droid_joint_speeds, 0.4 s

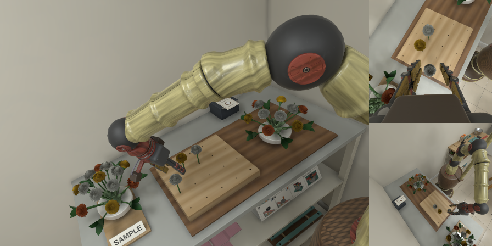R joints -63 19 22 78 -26 70 117, 407 492 180, 31 -29 -90, -68 -73 0, 55. Torso joints 118. Base. Camera -161 455 761, 81 -5 -59, -21 -96 -20

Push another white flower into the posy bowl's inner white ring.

[-0.01, 0.04, -0.01, -0.04, 0.00, 0.01, 0.01, 0.59, 0.000, 0.000, 0.000, 0.000]
